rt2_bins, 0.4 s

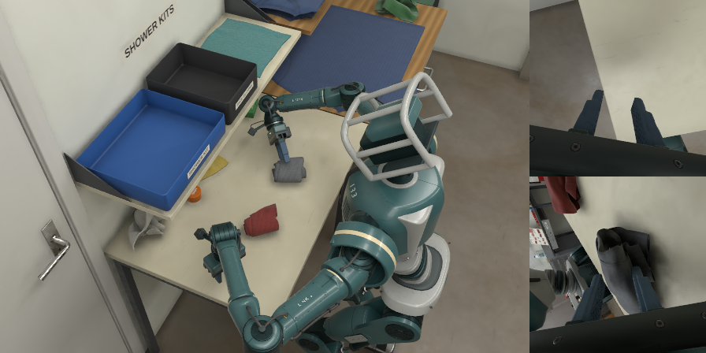R 433 -233 827, -58 61 -55, 38 -39 -84, 37. L 397 289 888, 6 -3 -100, -43 -90 0, 38. Base. Camera -55 982 2255, 28 -59 -76, -91 -41 -1

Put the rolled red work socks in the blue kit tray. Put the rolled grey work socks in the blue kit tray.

0 128 128 130 127 126 128 163 128 128 128 128 128 128 166 128 128 128
